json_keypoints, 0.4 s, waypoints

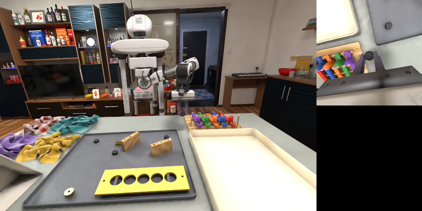R 662 133 118, 1 -1 -100, -23 -97 0, 25. Base. Camera 1324 -145 411, -92 21 -33, 23 97 -4
{"arm": {"points": [660.6, 134.0, 238.3, 667.0, 155.1, 118.3, 656.5, 111.5, 118.4]}, "base": [0.0, 0.0, 0.000]}

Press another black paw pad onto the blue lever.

{"arm": {"points": [603.6, 265.7, 237.7, 606.2, 274.9, 117.6, 601.3, 255.5, 117.7]}}
